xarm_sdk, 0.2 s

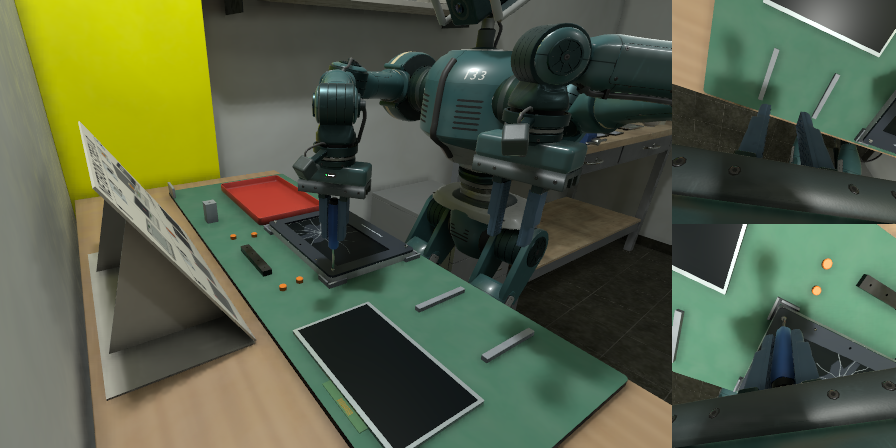R 513 134 108, 0 0 -100, 64 -76 0, 17. L 397 378 181, 0 0 -100, 15 -99 0, 30. Base. Camera 834 639 392, -49 -77 -41, -84 53 2
right.set_servo_cartesian([512.7, 134.3, 108.0, 179.9, 0.0, 40.1])
right.set_gripper_position(134)
left.set_servo_cartesian([397.0, 378.2, 181.4, -179.9, 0.1, 8.4])
left.set_gripper_position(231)
base.move(0.0, 0.0, 0.0)

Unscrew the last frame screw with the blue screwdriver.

right.set_servo_cartesian([511.9, 134.9, 110.5, 180.0, 0.0, 39.8])
right.set_gripper_position(0)
left.set_servo_cartesian([397.7, 378.4, 180.7, -180.0, 0.1, 8.4])
base.move(-0.1, 0.0, 0.0)
